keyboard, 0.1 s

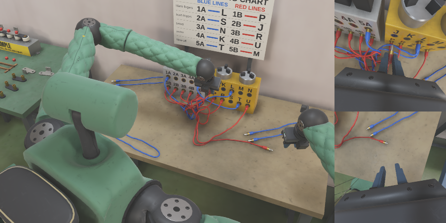R 426 898 856, -1 91 42, 100 0 3, 27. L 169 935 1247, 20 86 47, 92 0 -40, 12. Base. Camera 1076, -2 65 76, 100 3 0

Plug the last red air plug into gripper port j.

L> f2 x12
